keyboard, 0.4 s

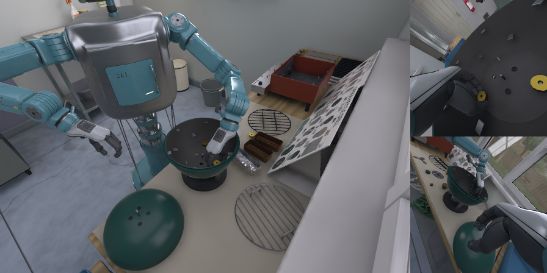R -339 489 461, 10 99 -2, 98 -10 -20, 33, tips 15 23 124, 23 71 125, 7 71 125. L 15 587 489, 6 100 -3, 66 -2 75, 25, tips 16 -29 124, 24 -69 125, 6 -69 125. Base. Camera 1492, -4 68 73, 100 5 0

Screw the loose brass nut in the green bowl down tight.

R> x1 L> a4 r3 w3 k2 q47 j2 z4 thumb 0 3 0
